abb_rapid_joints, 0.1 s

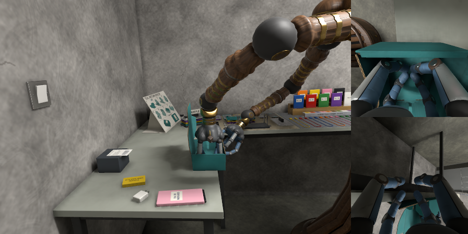R joints 91 56 -126 107 63 -18 -74, 616 -252 756, 62 54 -56, -26 82 50, 41, tips 0 -30 179, 31 0 178, 0 30 179, -30 0 179. L joints 20 87 -119 87 87 -60 -66, 694 33 811, 3 -1 -100, 70 72 1, 11, tips 0 16 171, 15 1 171, 1 -15 171, -15 1 172. Torso joints 360. Base. Camera 701 992 1236, 14 -97 -21, -99 -13 -8
T_ROB_R: MoveAbsJ [91.4,55.8,-125.7,107.2,63.0,-18.4,-73.9], vmax, fine, tool0;
T_ROB_R: g_MoveTo 41.0;
T_ROB_R: Set_thumb [0.0,-30.2,178.7];
T_ROB_R: Set_index [30.9,-0.4,178.4];
T_ROB_R: Set_middle [-0.2,30.4,178.6];
T_ROB_R: Set_ring [-30.3,-0.2,178.8];
T_ROB_L: MoveAbsJ [19.7,87.1,-118.9,86.5,87.2,-59.6,-65.7], vmax, fine, tool0;
T_ROB_L: g_MoveTo 10.9;
T_ROB_L: Set_thumb [0.0,15.8,170.7];
T_ROB_L: Set_index [15.4,1.0,171.1];
T_ROB_L: Set_middle [0.9,-14.8,171.2];
T_ROB_L: Set_ring [-15.0,1.5,171.6];
Set_torso [360.3];
Set_base [0.0,0.0,0.0];

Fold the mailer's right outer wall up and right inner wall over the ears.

T_ROB_R: MoveAbsJ [90.5,58.3,-124.2,110.1,68.6,-19.4,-77.3], vmax, fine, tool0;
T_ROB_R: g_MoveTo 41.3;
T_ROB_R: Set_thumb [0.0,-30.1,178.8];
T_ROB_R: Set_index [31.0,-0.4,178.5];
T_ROB_R: Set_middle [-0.2,31.1,179.0];
T_ROB_R: Set_ring [-30.7,0.2,179.0];
T_ROB_L: MoveAbsJ [19.4,85.5,-119.6,85.4,87.0,-58.7,-66.3], vmax, fine, tool0;
T_ROB_L: g_MoveTo 31.0;
T_ROB_L: Set_thumb [0.0,25.7,177.5];
T_ROB_L: Set_index [24.8,0.2,176.8];
T_ROB_L: Set_middle [0.2,-24.0,177.0];
T_ROB_L: Set_ring [-24.8,0.1,177.1];
Set_torso [358.8];
Set_base [0.0,-0.1,0.0];
